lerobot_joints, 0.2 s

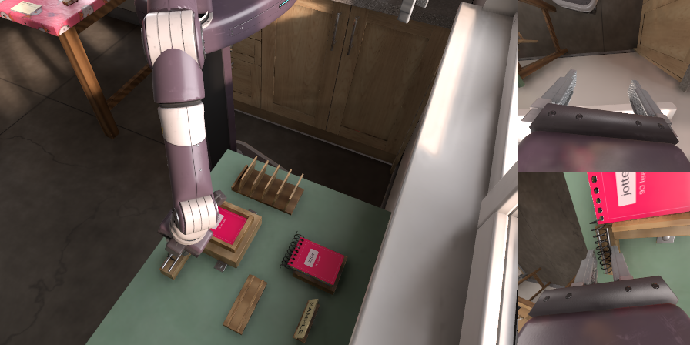R joints 41 66 26 52 -20 51 49, 348 -521 52, -36 -4 -93, 90 24 -36, 28. L joints 19 23 12 110 0 35 -19, 408 309 272, 0 0 -100, 0 100 0, 94. Torso joints 818. Base. Camera 723 -688 796, -40 46 -79, 75 66 0
{"right_j1.pos": 41.3, "right_j2.pos": 66.3, "right_j3.pos": 26.3, "right_j4.pos": 52.0, "right_j5.pos": -20.1, "right_j6.pos": 51.3, "right_j7.pos": 49.5, "right_grip.pos": 30, "left_j1.pos": 19.4, "left_j2.pos": 23.2, "left_j3.pos": 11.8, "left_j4.pos": 109.7, "left_j5.pos": 0.1, "left_j6.pos": 35.4, "left_j7.pos": -19.4, "left_grip.pos": 100, "t1.pos": 817.6, "forward.pos": 0.0, "left.pos": 0.0, "turn_left.pos": 0.0}

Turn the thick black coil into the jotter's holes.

{"right_j1.pos": 41.6, "right_j2.pos": 66.0, "right_j3.pos": 26.6, "right_j4.pos": 52.3, "right_j5.pos": -19.8, "right_j6.pos": 50.7, "right_j7.pos": 49.0, "right_grip.pos": 37, "left_j1.pos": 19.4, "left_j2.pos": 23.2, "left_j3.pos": 11.8, "left_j4.pos": 109.7, "left_j5.pos": 0.1, "left_j6.pos": 35.4, "left_j7.pos": -19.4, "left_grip.pos": 100, "t1.pos": 817.6, "forward.pos": 0.0, "left.pos": 0.0, "turn_left.pos": 0.0}
